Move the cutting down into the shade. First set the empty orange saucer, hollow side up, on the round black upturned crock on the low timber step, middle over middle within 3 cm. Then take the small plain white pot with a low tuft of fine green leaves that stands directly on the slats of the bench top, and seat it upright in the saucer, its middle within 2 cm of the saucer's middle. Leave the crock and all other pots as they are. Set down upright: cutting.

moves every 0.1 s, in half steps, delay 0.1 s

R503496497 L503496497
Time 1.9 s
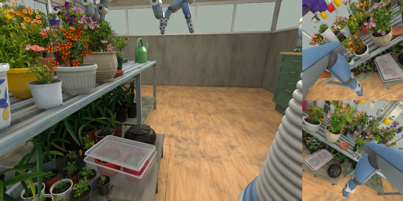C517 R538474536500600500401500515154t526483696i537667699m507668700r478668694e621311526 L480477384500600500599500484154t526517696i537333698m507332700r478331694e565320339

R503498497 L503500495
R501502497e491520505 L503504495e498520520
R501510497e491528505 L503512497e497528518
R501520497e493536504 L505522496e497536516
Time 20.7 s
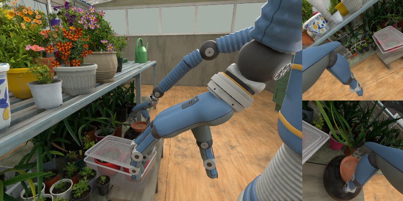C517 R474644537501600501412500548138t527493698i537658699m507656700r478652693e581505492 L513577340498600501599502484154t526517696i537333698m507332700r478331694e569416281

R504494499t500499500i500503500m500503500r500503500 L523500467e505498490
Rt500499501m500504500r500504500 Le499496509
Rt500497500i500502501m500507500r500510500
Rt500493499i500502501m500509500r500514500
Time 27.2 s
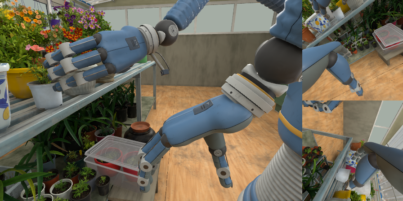C517 R444523366409540510487495401115t527505698i537646700m507646700r478647694e581428442 L519577333500600500599500485154t526517696i537333698m507332700r478331694e572415276

hold
hold
hold
hold
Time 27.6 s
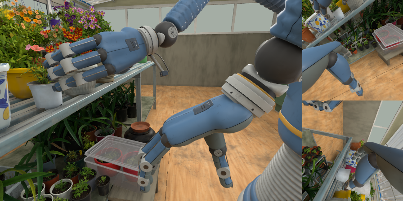C517 R444523366408539509488494401115t527505698i537646700m507646700r478647694e580429443 L519577332500600500599500485154t526517696i537333698m507332700r478331694e572415276

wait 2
R490502503
R474508504
R450518507
R433524508t500502500i500497500m500496500r500496500
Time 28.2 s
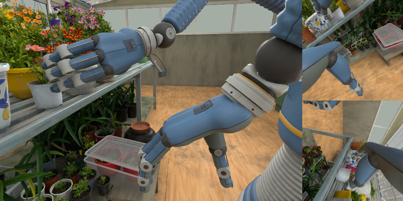C517 R442524367409539509488494401115t527505698i537646700m507646700r478647694e579430443 L519577332500600500599500485154t526517696i537333698m507332700r478331694e572415276

R430526510t500503500i500496500m500495500r500495500
R434524510i500496500
R442520510t500503500i500497500
R451518509t500501500i500499500
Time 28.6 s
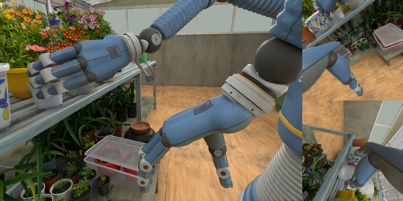C517 R430529367409540510487495401109t527507698i537642700m507641700r478642694e575443444 L519577332500600500599500485154t526517696i537333698m507332700r478331694e572415276

R459514509i500499500
R467512508t500501500m500499500
R480506509t500505500i500497500m500498500
Rt499500500i501500500m500499500
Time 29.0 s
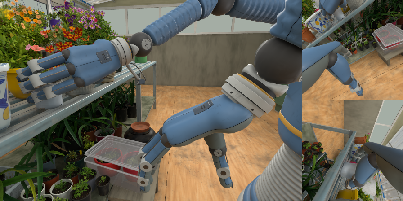C517 R423532368409540509487495401107t527508698i537641700m507641700r478642694e572455445 L519577332500600500599500485154t526517696i537333698m507332700r478331694e572415276

R501498504t500504500i500497500m500499500
Rt500502500i500497500m500496500r500496500
Rt500510500i500489500m500488500r500488500
Rt500510500i500489500m500488500r500488500
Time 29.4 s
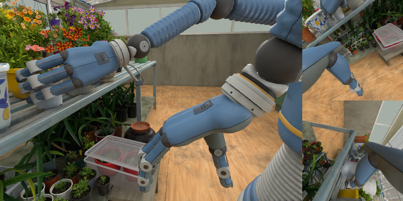C517 R421533369409539509488494401099t527512698i537637700m507637700r478640694e571458446 L519577333500600500599500485154t526517696i537333698m507332700r478331694e572415276

Rt500509500i500488500m500488500r500488500
Rt500509500i500488500r500488500
Rt499500500i500488500m500502500r500488500
Rt500500499i500501499m500500499r500499500
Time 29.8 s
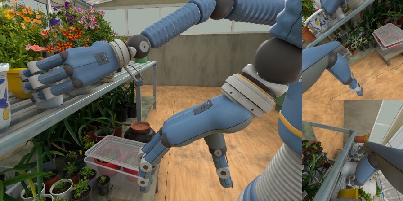C517 R421533369408539509488494401076t527522699i537621700m507626700r478624694e571459446 L519577332500600500599500485154t526517696i537333698m507332700r478331694e572415276

Rt500506499i500503499m500499499r500499500
R508492498t500512499i500502499m500496499
R508484498t500508500i500498500
R508476498t500510499i500494500m500493500
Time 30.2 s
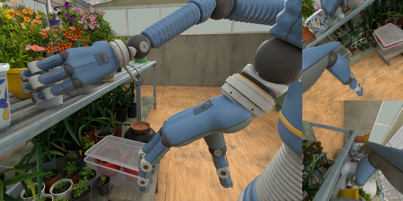C517 R421533369408539509488494401076t527523698i537622699m507626699r478623694e571459446 L519577332500600500599500485154t526517696i537333698m507332700r478331694e572415276

R508464500r500497499
R506458500t499510499
R508466500m500494499
R508478500t498511499r500499500
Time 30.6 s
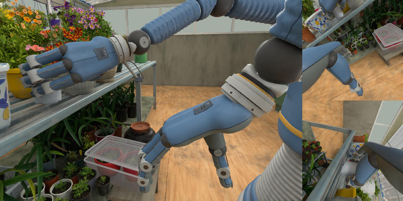C517 R421528369408539509488494401073t528523698i537621700m507623700r478621693e572456446 L519577332500600500599500485154t526517696i537333698m507332700r478331694e572415276

Rt499512499i500494499m500495499
hold
hold
hold
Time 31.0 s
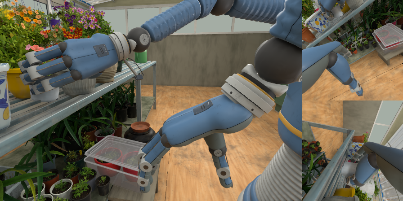C517 R421527369409539509488494401072t527524698i537620699m507623700r478621693e572454447 L519577332500600500599500485154t526517696i537333698m507332700r478331694e572415276

R523490495
R546488492
R579480486e519422486
R608478485e529396478
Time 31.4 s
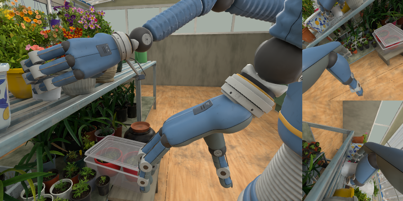C517 R425526368408539508488493401071t527524698i537620699m507623700r478621693e573451446 L519577332500600500599500485154t526517696i537333698m507332700r478331694e572415276

R629476484e540384473
R641476487e548382466
R645480488e551392461
R644488492e547410475
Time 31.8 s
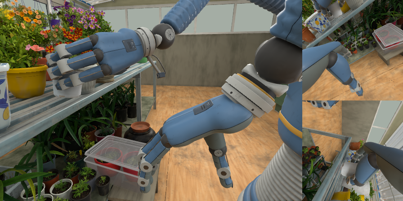C517 R444523365408538508489492401071t527524698i537620699m507623700r478621693e579431444 L519577332500600500599500485154t526517696i537333698m507332700r478331694e572415276

R644502503503506497500e539428485
R637518522501510497500e524452511
R619536553501514497500e512472524
R595550581502516499500e501492529
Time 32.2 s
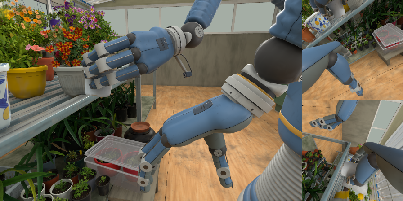C517 R467523366408538510486492401071t527524698i537620699m507623700r478621693e586417442 L519577333500600500599500484154t526517696i537333698m507332700r478331694e572415276

R567562607504516499500e491508532
R545568618501518497500e486520534
R531570626501518497500e480530538
R523570627501520497500e478536538
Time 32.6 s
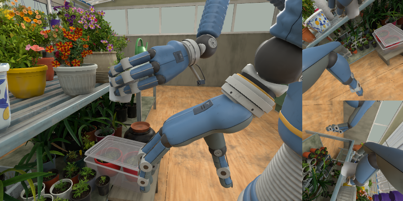C517 R477533382409538518478493403071t527524698i537620699m507623700r478621693e586416448 L519577332500600500599500485154t526517696i537333698m507332700r478331694e572415276

R520570630502520499500e476540537
R519572628502522499500e476544537
R520572630502522499500e474548538
R519572628502522499500e475550541
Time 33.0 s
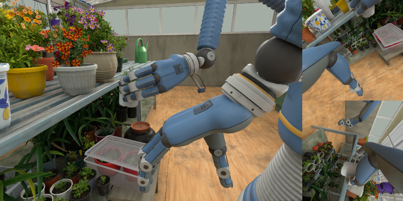C517 R480544402412538526468492405071t527524698i537620699m507623700r478621693e583420455 L519577332500600500599500485154t526517696i537333698m507332700r478331694e572415276

R519570628502520499500e479546526
R519570628502520499500
R517568629502520499500t498511499r500499500
R519570628502522499500
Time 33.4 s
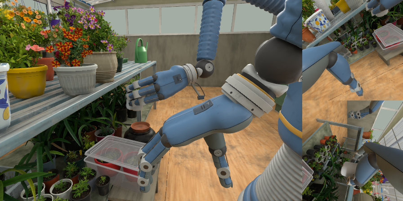C517 R483554420414538534460493409071t527524698i537620699m507623700r478621693e580427462 L519577333500600500599500485154t526517696i537333698m507332700r478331694e572415275

R516570629502522499500
R516570629502522499500e481564546
R511568629502520499500e483568553
R509568627502520499500
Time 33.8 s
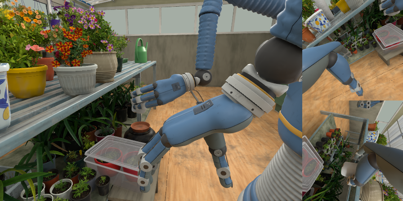C517 R486567443419539545449493414071t526524698i537620699m507623700r478621693e577435468 L519577332500600500599500485154t526517696i537333698m507332700r478331694e572415275

R505570628502520499500
R503568629500520500500
R500568628500520500500e493572550
R497566629500520500500e495572552
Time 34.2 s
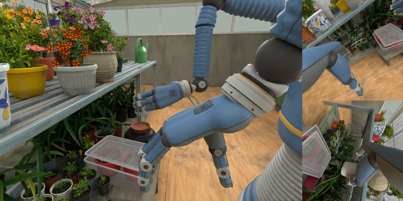C517 R486579464424538553441493420071t526524698i537620699m507623700r478621693e575445476 L519577333500600500599500485154t526517696i537333698m507332700r478331694e572415275

R494568628500520500500e498576553
R492566628502520499500
R488566629500520500500
R486566628500520500500
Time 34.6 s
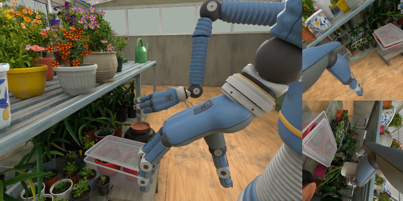C517 R485590485431538561432493427071t526524698i537620699m507623700r478621693e575456485 L519577333500600500599500485154t526517696i537333698m507332700r478331694e572415275

R484566629500518500500
R481566627500516500500e510578545
R477564627500514500500
R475564627500512500500
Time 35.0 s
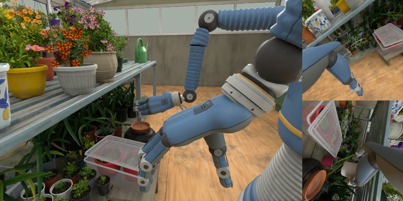C517 R483601505437538568425493434071t526524698i537620699m507623700r478621693e576467491 L519577333500600500599500485154t526517696i537333698m507332700r478331694e572415275

R473562628500510500500
R474564625t500511499m501495499
R477574614498504501500
R481584594
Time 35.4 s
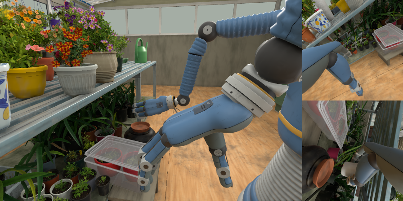C517 R478612526441538571421494439071t526524698i537620699m507623700r478621693e578480497 L519577333500600500599500485154t526517696i537333698m507332700r478331694e572415275

R489584564e525616513
R494572535e521602502
R500544513e516568499
R501520502
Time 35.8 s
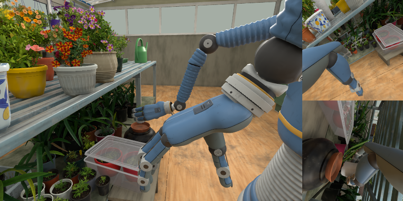C517 R476625536442539572421493439071t527524698i537620699m508623700r478621693e581496500 L519577333500600500599500485154t526517696i537333698m507332700r478331694e572415275

hold
hold
hold
hold
hold
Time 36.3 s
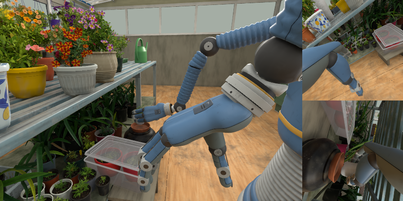C517 R476627536441539571421493439071t527524698i537620699m508623700r478621693e582500500 L519577333500600500599500485154t526517696i537333698m507332700r478331694e572415275

hold
R499494498
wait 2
R501508497
R501522497
R503536497
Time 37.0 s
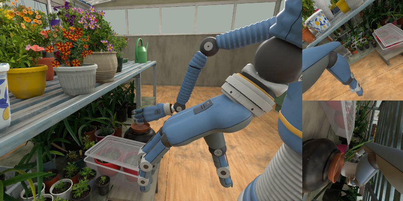C517 R476627536441539571421493439071t527524698i537620699m508623700r478621693e582500500 L519577333500600500599500485154t526517696i537333698m507332700r478331694e572415275

R503540497
R503536497
R503528497t501508500i499496500m500496499
R501516497t500503500i500499500m500499500
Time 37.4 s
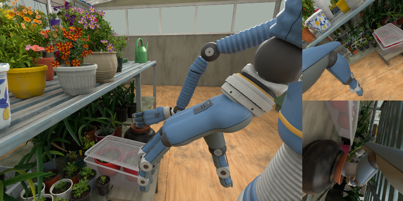C517 R476635536442539571421493439072t527524698i537620699m508623700r478621693e584507498 L519577333500600500599500485154t526517696i537333698m507332700r478331694e572415275

Rt500499500i500501500m500501500r500501500
Rt500498500i500502500m500502500r500503500
Rt500497500i500503500m500503500r500504500
Rt500496500i500504500m500504500r500505500
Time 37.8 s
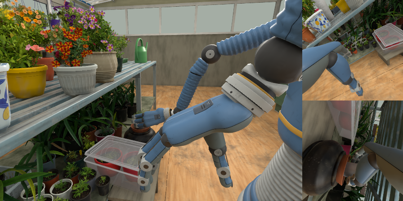C517 R476636536441539571421493439075t527522698i537622699m507625700r478623693e585510497 L519577333500600500599500485154t526517696i537333698m507332700r478331694e572415275

Rt500489500i500514500m500512500r500510501
Rt500489499i500516500m500514499r500517500
Rt500492500
Rt500497500m500504500r500507499
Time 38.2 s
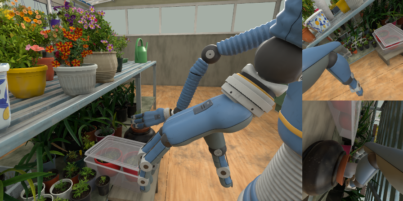C517 R476636536441539571421493439101t526511698i537637700m507638700r478637694e585510497 L519577333500600500599500485154t526517696i537333698m507332700r478331694e572415275

Rr500501500
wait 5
R503496501
hold
hold
Rt500498500i500503500m500502500r500502500
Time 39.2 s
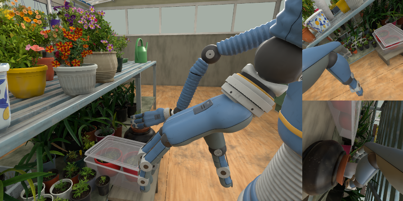C517 R476636536441539571421493439104t526509698i537639699m507640700r478641694e585510497 L519577333500600500599500485154t526517696i537333698m507332700r478331694e572415275

hold
Ri500502500
hold
R508490491t500492500i500508500m500508500r500508500
R517480480t500491500r500509500
R530462461t500493500
R545444442i500502500r500502500
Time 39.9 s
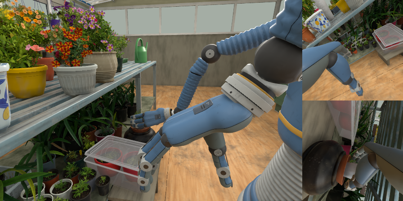C517 R477636535441539571421493439121t526502698i537648700m507648700r478649694e584509498 L519577333500600500599500485154t526517696i537333698m507332700r478331694e572415275

R559432427
R567424418e475406495
R577424417e479412492
R588430420e486420496
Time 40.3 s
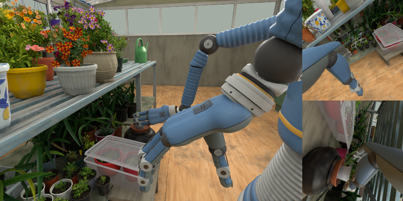C517 R485627525441539570422492438125t526499698i537650700m507650700r478651694e580495497 L519577333500600500599500485154t526517696i537333698m507332700r478331694e572415275

R601440428
R612450437
R606462452
R590474465
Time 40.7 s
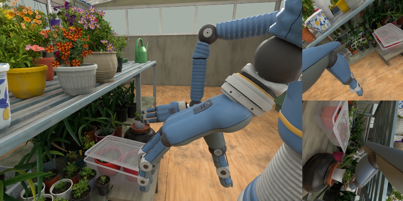C517 R499617513441539570422492438125t526499698i537650700m507650700r478651694e578482498 L519577333500600500599500485154t526517696i537333698m507332700r478331694e572415275

R560482479
R534492489
hold
hold
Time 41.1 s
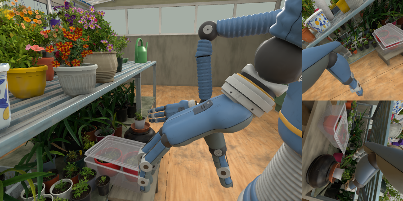C517 R511614508441539570422492438125t526499698i537650700m507650700r478651694e578479497 L519577333500600500599500485154t526517696i537333698m507332700r478331694e572415275

R502496499502500499500
hold
hold
hold
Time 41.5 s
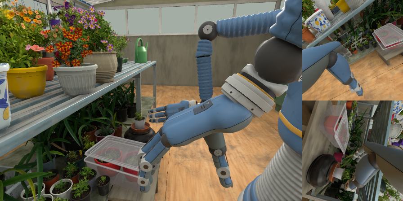C517 R512614508441539571421493439125t526499698i537650700m507650700r478651694e578480497 L519577333500600500599500485154t526517696i537333698m507332700r478331694e572415275

hold
hold
hold
hold
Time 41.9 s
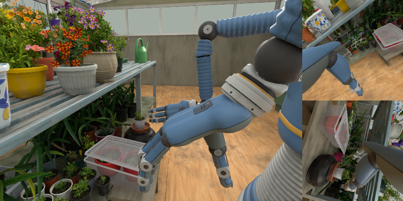C517 R512613508441539571421493438125t526499698i537650700m507650700r478651694e578479497 L519577333500600500599500485154t526517696i537333698m507332700r478331694e572415275

hold
hold
hold
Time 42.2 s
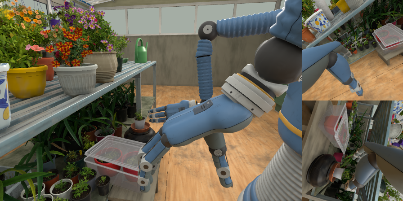C517 R512613508441538571421493439125t526499698i537650700m507650700r478651694e578479497 L519577333500600500599500485154t526517696i537333698m507332700r478331694e572415275

hold
hold
hold
hold
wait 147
done
